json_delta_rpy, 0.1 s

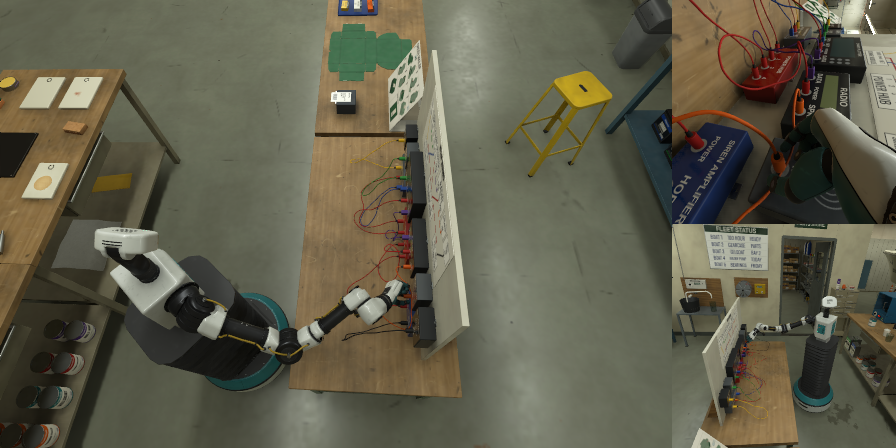R 594 -635 202, 49 -59 -64, 77 64 0, 19, tips 15 23 125, 15 70 125, 6 43 74, -10 40 66, -22 39 59. Base. Camera 159 -759 1562, 31 35 -88, 68 -73 -5

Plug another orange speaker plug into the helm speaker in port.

{"arm": {"position": {"x": 0.4, "y": -0.4, "z": -0.5}}}
